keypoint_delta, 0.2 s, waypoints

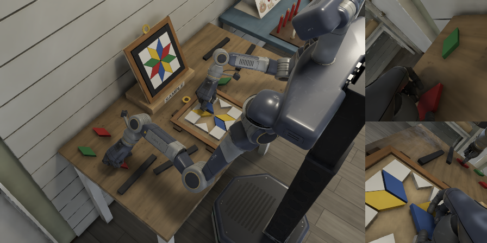R 113 1211 984, 6 100 -4, -62 1 -79, 20, tips 17 22 106, 17 71 108, 6 45 64, -10 43 57, -22 41 52. L -269 1229 709, 0 100 -1, 87 0 49, 28, tips 16 -17 107, 16 -77 107, 6 -43 74, -10 -40 66, -21 -39 59. Base. Camera 1243, 0 80 60, 100 0 0

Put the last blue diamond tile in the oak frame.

R501503500491500488509500512t500503499i500496498m500500500r500499500l501500501 L500504500504500502496500497t500500500i500500500m500500500l500499499 B500500500
